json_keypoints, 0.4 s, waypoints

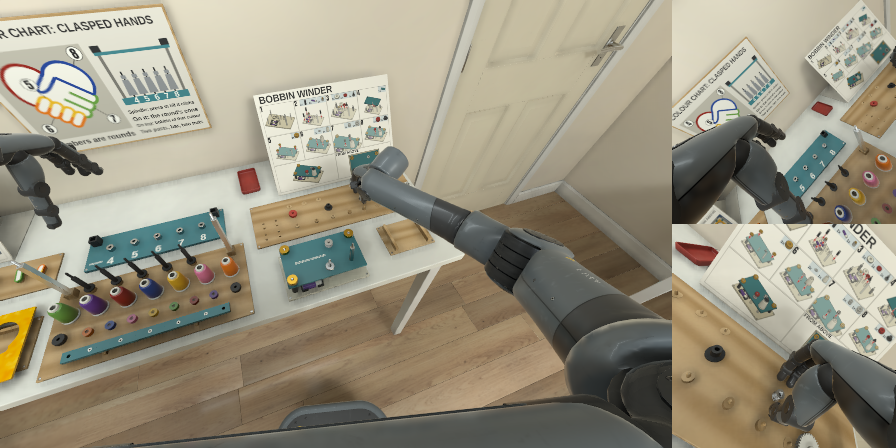R 724 -137 24, 0 0 -100, 97 24 0, 32, tips 17 22 124, 26 71 125, 6 71 125, -13 41 66. L 480 399 324, 0 1 -100, -100 -1 0, 96, tips 17 13 122, 29 -106 123, 6 -107 125, -18 -107 121. Base. Head -5 52. Camera 125 -6 646, 61 -5 -79, -9 -100 0
{"right": {"points": [723.4, -136.9, 144.1, 698.4, -143.5, 24.1, 749.0, -131.1, 24.2], "thumb": [16.6, 22.3, 123.6], "index": [25.7, 70.7, 124.8], "middle": [5.6, 70.9, 124.6], "ring": [-13.1, 40.5, 66.0]}, "left": {"points": [480.0, 398.6, 443.9, 421.9, 399.1, 323.9, 537.9, 399.8, 323.8], "thumb": [16.9, 12.6, 122.0], "index": [29.1, -106.0, 123.5], "middle": [5.6, -106.9, 124.6], "ring": [-18.0, -107.0, 121.0]}, "base": [0.0, 0.0, 0.000], "head": [-0.086, 0.906]}

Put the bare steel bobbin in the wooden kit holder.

{"right": {"points": [690.5, -118.8, 195.0, 665.4, -125.4, 75.0, 716.2, -113.0, 75.1], "thumb": [16.8, 22.4, 123.6], "index": [25.6, 70.8, 124.8], "middle": [5.6, 71.5, 124.5], "ring": [-13.2, 40.5, 66.4]}, "left": {"points": [479.7, 398.6, 444.0, 421.6, 399.1, 324.1, 537.6, 399.8, 324.0]}, "head": [-0.088, 0.905]}
